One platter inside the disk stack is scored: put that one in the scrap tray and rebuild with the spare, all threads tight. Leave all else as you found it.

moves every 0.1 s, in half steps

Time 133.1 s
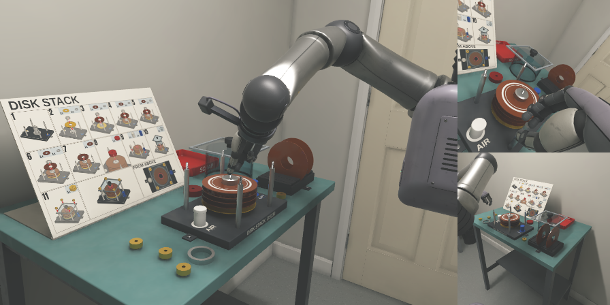C516 R507556421467592519533492594011t513527604i520551605m505551605r492534556e557496446

R528498524487572527500e507486502
R527498527482568530500e512480516
R529498526479566533500e515482534
R529496526476564538500
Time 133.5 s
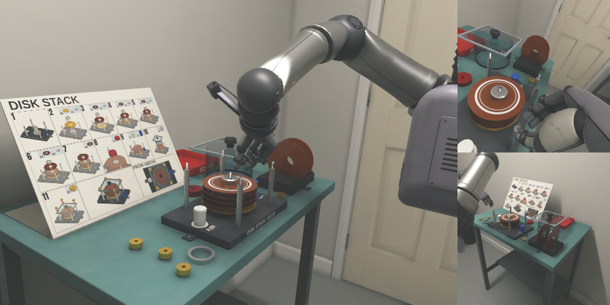C516 R511556426459588525569511572011t513527604i520551605m505551605r492534556e559493449

R528496524474562539500
R526498525472560540500
R528498524472560540500
R528498524472560540500
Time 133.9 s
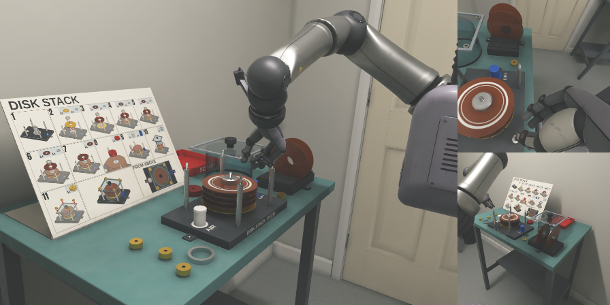C516 R516555431448581528583540538011t513527604i520551605m505551605r492534556e563490459

R528498524472562540500
R528498524472562540500
R527498523472562540500
R527498523471560538500
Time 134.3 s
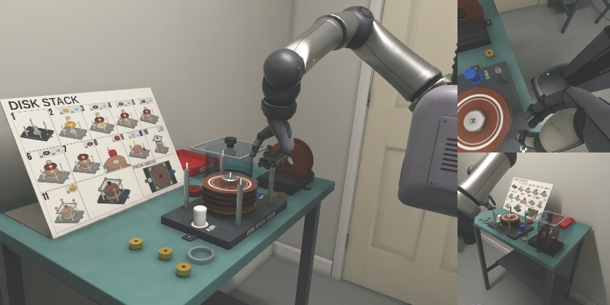C516 R520555435441572536577564498011t513527604i520551605m505551605r492534556e570486470

R525504524473560537500
R521524525474556536500
R515550524478552534500
R503580520485536523500
